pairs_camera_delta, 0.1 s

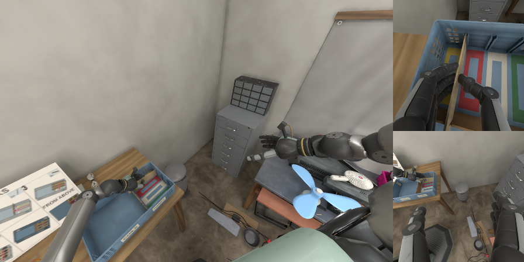R 256 76 550, -59 15 79, 70 -39 59, 126, tips 0 -75 145, 23 74 147, 0 74 147, -23 74 147. L -340 309 816, 25 21 94, 83 46 -32, 0, tips 0 6 142, 23 -8 147, 0 -8 146, -23 -8 145. Base. Camera 816, 0 -77 -64

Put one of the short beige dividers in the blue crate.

R: position x=+0 y=+0 z=+0 rotation rx=-0.1 ry=+0.0 rz=-0.1 | L: position x=+1 y=+22 z=+13 rotation rx=-0.5 ry=+0.3 rz=-0.3 thumb thumb_x=+0 thumb_y=-20 thumb_z=-11 index index_x=+0 index_y=+14 index_z=-7 middle middle_x=+0 middle_y=+15 middle_z=-6 ring ring_x=+0 ring_y=+13 ring_z=-5 | base forward=+0 left=+0 turn_left=+0.0
